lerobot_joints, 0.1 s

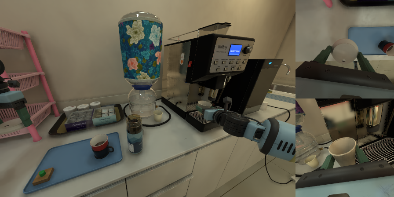R joints 85 83 -61 112 5 -41 -96, 617 -503 159, 97 -21 -13, -21 -98 0, 58. L joints 137 30 -92 41 96 -107 2, 646 359 208, 0 0 -100, -17 -99 0, 81. Torso joints 392. Base. Head -17 22. Camera 208 -28 433, 89 -27 -38, -30 -96 0
{"right_j1.pos": 84.9, "right_j2.pos": 82.8, "right_j3.pos": -60.6, "right_j4.pos": 112.2, "right_j5.pos": 4.6, "right_j6.pos": -40.7, "right_j7.pos": -95.9, "right_grip.pos": 53, "left_j1.pos": 137.0, "left_j2.pos": 29.7, "left_j3.pos": -92.0, "left_j4.pos": 41.1, "left_j5.pos": 95.6, "left_j6.pos": -107.5, "left_j7.pos": 2.3, "left_grip.pos": 74, "t1.pos": 392.3, "forward.pos": 0.0, "left.pos": 0.0, "turn_left.pos": 0.0, "pan.pos": -17.2, "tilt.pos": 22.1}

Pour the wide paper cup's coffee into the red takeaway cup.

{"right_j1.pos": 81.9, "right_j2.pos": 85.1, "right_j3.pos": -60.3, "right_j4.pos": 105.5, "right_j5.pos": 1.2, "right_j6.pos": -35.3, "right_j7.pos": -91.3, "right_grip.pos": 52, "left_j1.pos": 137.0, "left_j2.pos": 29.7, "left_j3.pos": -92.0, "left_j4.pos": 41.0, "left_j5.pos": 95.5, "left_j6.pos": -107.5, "left_j7.pos": 2.3, "left_grip.pos": 72, "t1.pos": 392.3, "forward.pos": 0.1, "left.pos": 0.1, "turn_left.pos": 0.0, "pan.pos": -17.2, "tilt.pos": 22.1}
